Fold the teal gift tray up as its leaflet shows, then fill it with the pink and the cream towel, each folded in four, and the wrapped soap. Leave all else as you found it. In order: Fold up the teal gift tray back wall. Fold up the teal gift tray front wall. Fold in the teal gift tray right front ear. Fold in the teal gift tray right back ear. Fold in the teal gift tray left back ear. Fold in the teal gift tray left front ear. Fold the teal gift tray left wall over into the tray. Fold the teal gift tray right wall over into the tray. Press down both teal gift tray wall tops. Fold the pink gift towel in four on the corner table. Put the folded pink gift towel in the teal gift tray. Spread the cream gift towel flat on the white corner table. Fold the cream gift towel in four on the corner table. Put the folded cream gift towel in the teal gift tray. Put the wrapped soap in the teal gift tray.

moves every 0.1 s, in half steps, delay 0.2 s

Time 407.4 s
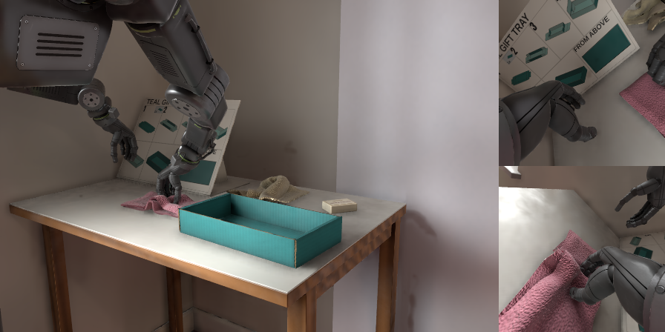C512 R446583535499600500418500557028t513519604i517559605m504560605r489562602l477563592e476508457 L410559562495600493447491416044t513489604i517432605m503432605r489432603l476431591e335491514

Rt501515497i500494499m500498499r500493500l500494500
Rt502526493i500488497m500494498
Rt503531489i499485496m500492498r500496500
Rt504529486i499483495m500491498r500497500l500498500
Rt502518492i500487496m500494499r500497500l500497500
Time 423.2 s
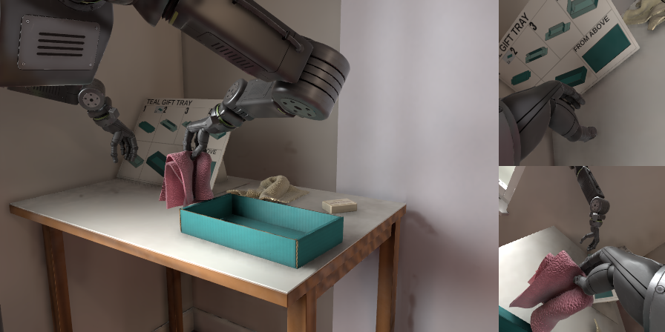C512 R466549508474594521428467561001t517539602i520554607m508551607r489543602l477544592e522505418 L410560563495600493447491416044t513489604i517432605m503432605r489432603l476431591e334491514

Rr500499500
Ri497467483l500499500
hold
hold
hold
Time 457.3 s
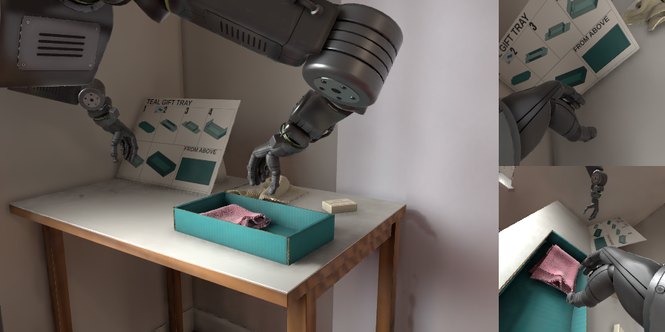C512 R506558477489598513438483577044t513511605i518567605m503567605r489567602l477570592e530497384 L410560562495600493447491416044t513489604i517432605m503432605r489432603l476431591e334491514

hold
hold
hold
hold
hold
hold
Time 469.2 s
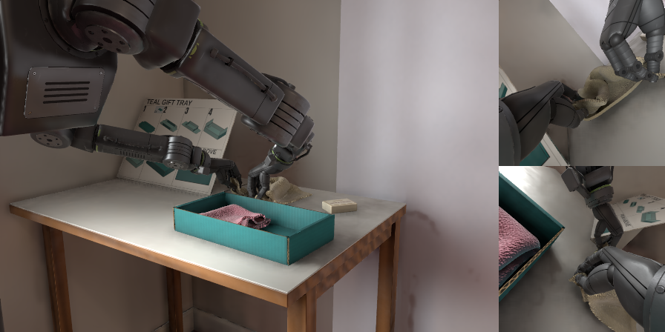C512 R505580526496600504429495570000t515543600i519550605m504549605r490544603l477546592e510518440 L487578551533590527430543443000t515457601i519446607m502459602r489458602l476456592e385529510

R494444496503512503500 L473446492492524512500
R493444494504518505500e532484473 L469448494494524511500
R491444495506520504500e533482470 L467452495494524511500
R491444495506522504500 L465454496494524511500
R491446495506522504500 L465456496494526511500
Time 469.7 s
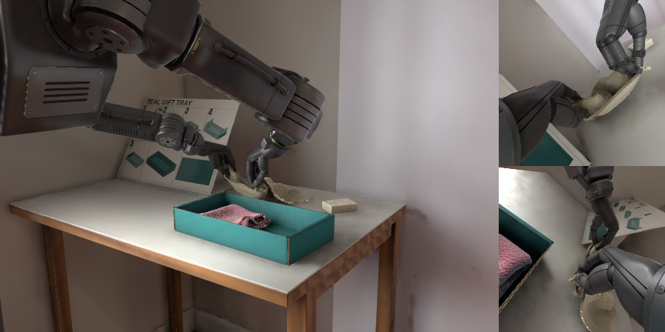C512 R504570526496600505434493575000t515543600i519550605m504549605r490544603l477546592e516516436 L482568550529594518419534453000t515457601i519446607m502459602r489458602l476457592e379517519

R491446495505522507500 L465454496494526511500
R492446497505520507500 L465454496494526511500i497533484
R492444497504520505500 L464452498494524511500e489398525
R489444496504516505500 L465448500494520511500e491406519
R489444496 L465446500495514509500r500501500e489418514
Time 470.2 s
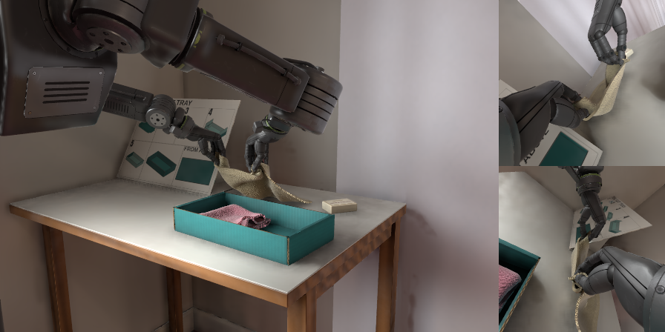C512 R503559525494599510446488583000t515543600i519550605m504549605r490544603l477546592e522512429 L476560549524597510409526467000t515457601i518446607m502459602r489458602l476457592e374502525

R490442498503506501500 L469442499t505468474
R490442498 L468440497499506503500
R492442497 L471438498
R492444497 L469438499
R492446497 L473442499
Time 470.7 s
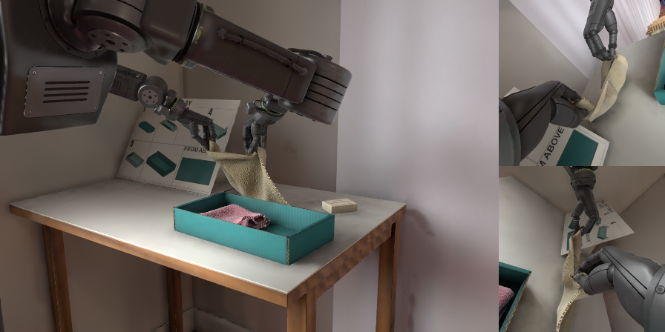C512 R501549525493599512451486586000t515543600i519550605m504549605r490544603l477546592e525508427 L470550549521598506406521473000t515457601i518446607m502459602r489459602l476457592e369487528

R492454497 L477448497
R494462496 L482458499
R497472497 L488470499
R497482497 L493480499
L495490498
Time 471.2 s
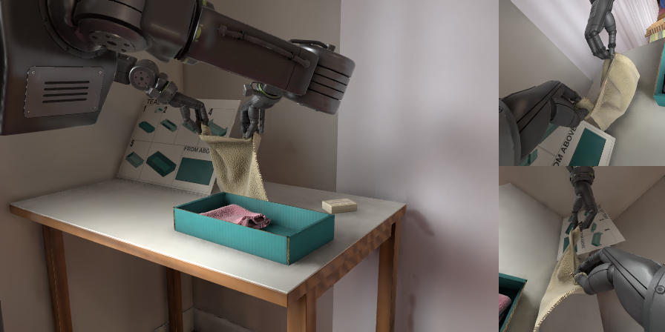C512 R499539525493599512451486586000t515543600i519550605m504549605r490545603l477546592e526504427 L465539549520598506406521474000t515457601i518446607m502459602r489459602l476457592e363480528

hold
hold
hold
hold
R501492497e500488504 L499492498e504490500
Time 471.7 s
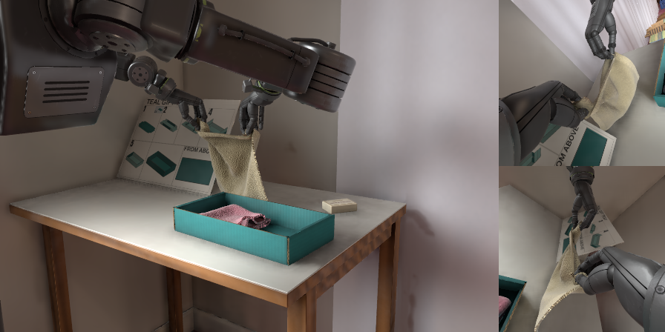C512 R499537525493599512451486586000t515543600i519550605m504549605r489545603l477546592e526503428 L464537549520598506406521474000t515457600i518446607m502459602r489459602l476457592e362479528

R501478497e500474504 L499478498e504476500
R501458497e500456504 L499458498e504458500
R499442498e500446504 L498442496e503446501
R498434496e500442504 L498432496e502442499
R498436496e498444505 L498436496e502444499
R501446497e497446503 L499444498e504446500
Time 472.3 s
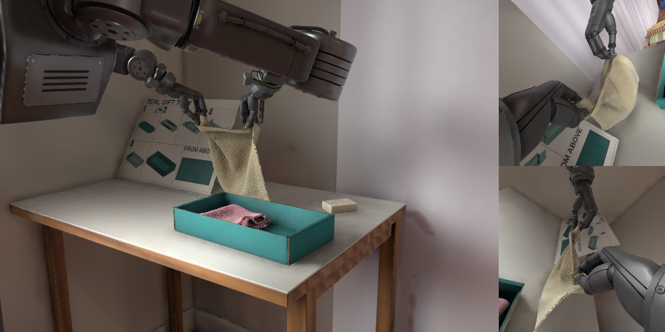C512 R499533525493599512451486586000t515543600i519550605m504549605r489545603l477546592e527498428 L464533549520598506406521474000t515457600i518446607m502459602r489459602l476457592e362474528

R501462497e497458503 L499462498e504458500
Le507474501
hold
hold
R499498498
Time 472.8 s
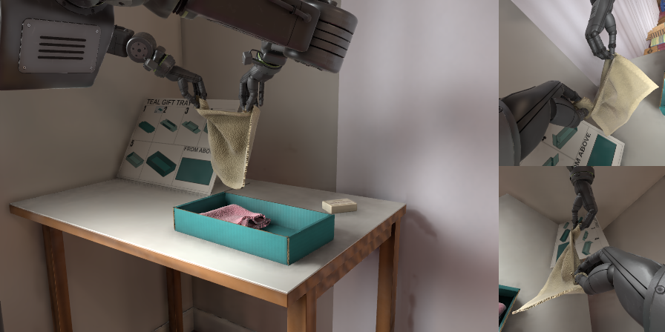C512 R499523525493599512451486586000t515543600i519550605m504549605r489545603l477546592e527488428 L464522549520598506406521474000t515457600i518446607m502459602r489459602l476457592e362464528

L497498497
hold
hold
hold
hold
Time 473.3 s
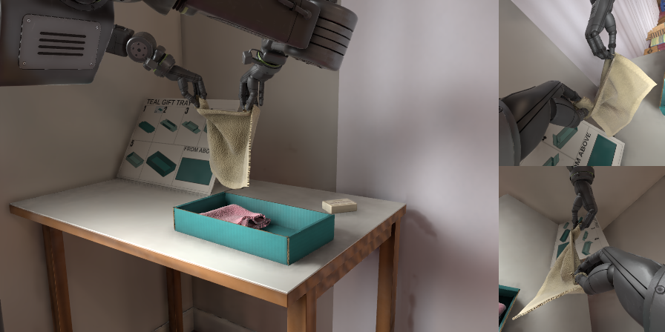C512 R499522525493599512451486586000t515543600i519550605m504549605r489545603l477546592e527487428 L464522549520598506406521474000t515457600i518446607m502459602r489459602l476457592e362464528

hold
hold
hold
hold
hold
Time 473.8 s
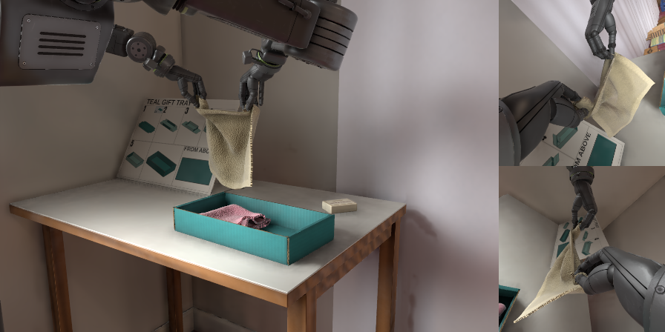C512 R499522525493599512451486586000t515543600i519550605m504549605r489545603l477546592e527487428 L464522549520598506406521474000t515457600i518446607m502459602r489459602l476457592e362464528

hold
hold
hold
hold
hold
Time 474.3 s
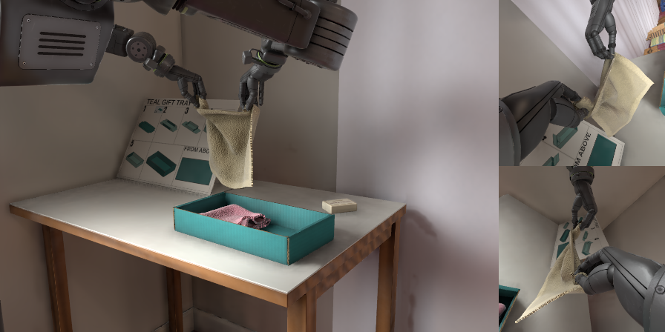C512 R499522525493599512451486586000t515543600i519550605m504549605r489545603l477546592e527487428 L464522549520598506406521474000t515457600i518446607m502459602r489459602l476457592e362464528

hold
hold
hold
hold
hold
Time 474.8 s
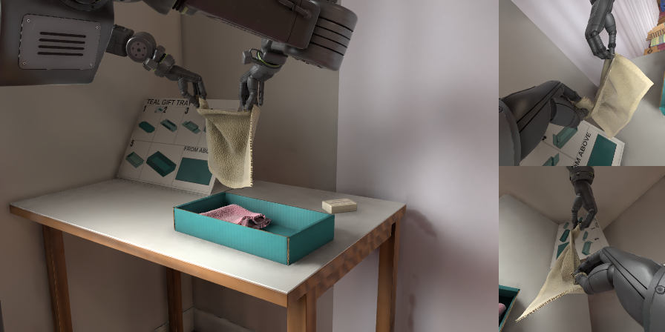C512 R499522525493599512451486586000t515543600i519550605m504549605r489545603l477546592e527487428 L464522549520598506406521474000t515457600i518446607m502459602r489459602l476457592e362464528

hold
hold
hold
hold
hold
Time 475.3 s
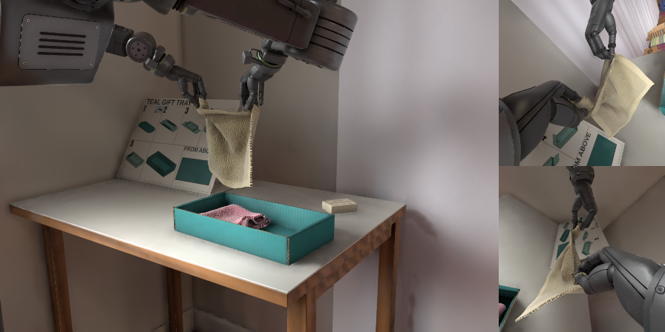C512 R499522525493599512451486586000t515543600i519550605m504549605r489545603l477546592e527487428 L464522549520598506406521474000t515457600i518446607m502459602r489459602l476457592e362464528

hold
R503498501 L498498496500498500500
R504498505500502500500
R503498507 L497498497500496500500
R502498510500504500500 L494498496500496500500
R500498511 L492498497500494500500
R498498510500504500500 L491500495500492500500
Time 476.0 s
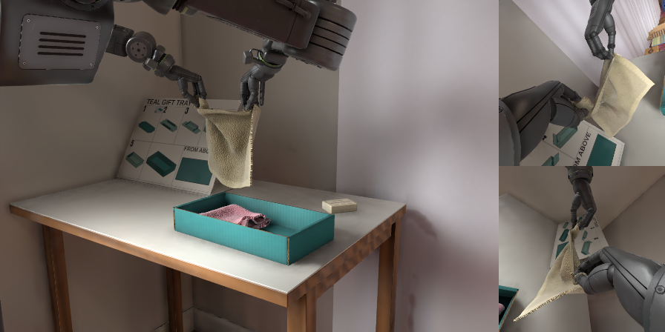C512 R500522526493599512452486587000t515543600i519550605m504549605r489545603l477546592e526487428 L464522549520598506406521473000t515457600i518446607m502459602r489459602l476457592e362464528

R496500511500504500500 L489500496500490500500
R495500509500504500500 L487500495498488501500
R491500510500504500500 L485500496499486503500
R490500511500504500500 L483502497499484503500
R486502513r500499499 L479504498501482502500
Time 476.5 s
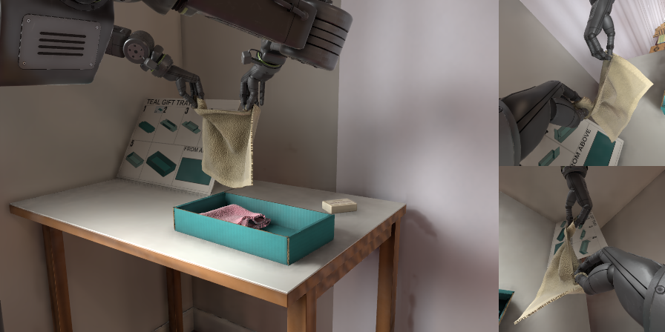C512 R500522529493599512454486588000t515543600i519550605m504549605r489545603l477546592e525487430 L462522549520598507408521468000t515457600i518446607m502459602r489459602l476457592e360465528

R482504514502504499500 L476504500500480500500
R479504516 L472504501498478501500
R475506518500504500500 L469506503499478503500
R472506521500504500500 L467508504499476503500
R470508522500504500500 L466508506499476503500
